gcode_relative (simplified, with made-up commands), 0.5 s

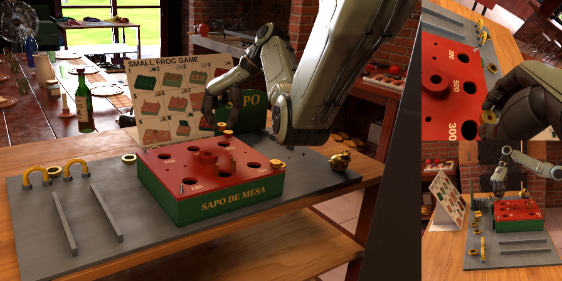R 655 -11 152, 0 -1 -100, 35 93 -1, 19, tips 19 35 148, 31 73 150, 8 74 150, -13 52 68. Base. Camera -285 308 522, 88 -27 -39, -28 -96 3

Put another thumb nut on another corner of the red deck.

G91 G1 X-11.5 Y96.6 Z7.0 A0.2 B0.1 C20.6 S4.2
M100 (thumb) 1.2 0.0 0.0
